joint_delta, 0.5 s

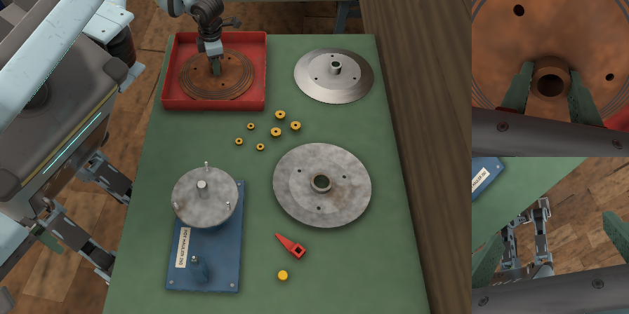R joints 20 136 45 115 -38 91 -131, 354 -248 355, 0 0 -100, 0 -100 0, 110. L joints 114 133 -97 138 -96 79 48, 170 518 39, 0 0 -100, 68 -74 0, 37. Torso joints 358. Base. Camera 712 -211 882, -31 45 -84, 87 49 -6

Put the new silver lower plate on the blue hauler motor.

L500500498500500498500521 B500500500
